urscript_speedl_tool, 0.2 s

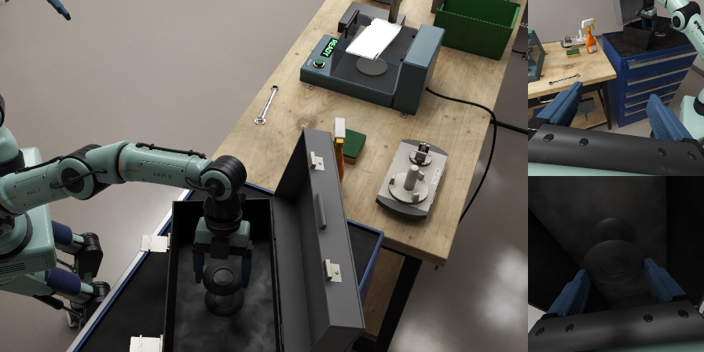R -70 983 599, -4 95 -32, 99 0 -11, 80. L -461 844 1329, 67 34 -66, -74 18 -65, 94. Camera 1139, 1 75 66, 100 -1 0

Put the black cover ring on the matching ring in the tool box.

speedl(in_tool([0.000, 0.000, 0.000, 0.00, 0.00, 0.00]), a=5) # right
rq_move(76) # right
speedl(in_tool([0.000, 0.000, 0.000, 0.00, 0.00, 0.00]), a=5) # left
rq_move(0) # left
